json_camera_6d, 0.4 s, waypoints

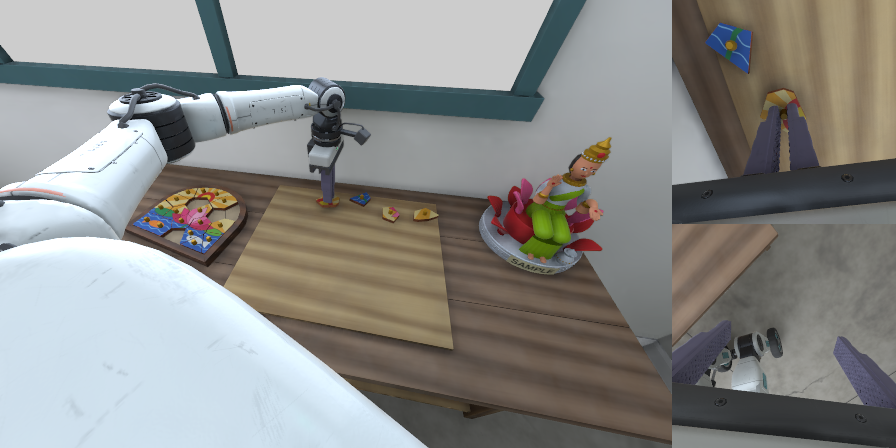R 443 278 168, 0 68 73, 49 64 -59, 128. L -20 -78 686, 0 68 73, -27 71 -65, 10. Base. Head 36 47. Camera 496, 0 -68 -73
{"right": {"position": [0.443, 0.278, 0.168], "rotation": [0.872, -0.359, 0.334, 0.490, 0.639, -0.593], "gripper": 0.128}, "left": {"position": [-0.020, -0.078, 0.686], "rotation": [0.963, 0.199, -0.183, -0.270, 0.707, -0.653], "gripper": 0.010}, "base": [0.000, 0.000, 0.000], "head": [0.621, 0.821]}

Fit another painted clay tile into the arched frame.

{"right": {"position": [0.443, 0.277, 0.168], "rotation": [0.872, -0.359, 0.334, 0.490, 0.638, -0.594], "gripper": 0.128}, "left": {"position": [-0.040, -0.095, 0.668], "rotation": [0.999, 0.039, -0.034, -0.052, 0.729, -0.682], "gripper": 0.006}, "base": [0.000, 0.000, 0.000], "head": [0.619, 0.821]}
